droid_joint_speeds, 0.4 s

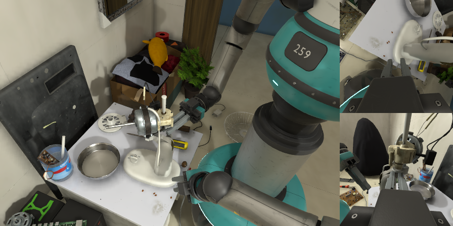R joints -39 39 -26 85 27 52 -5, 218 -209 210, 92 38 -7, 38 -93 -1, 8. L joints 12 24 -68 91 33 -41 50, 238 -75 106, 12 -56 -82, -13 -83 54, 20. Torso joints 11. Camera 431 223 752, -32 -64 -70, -92 40 6

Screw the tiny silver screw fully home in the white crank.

[0.41, 0.41, -0.38, -0.30, -0.43, 0.27, 0.55, 1.00, 0.00, 0.00, 0.00, 0.00, 0.00, 0.00, 0.00, 0.75, 0.000]
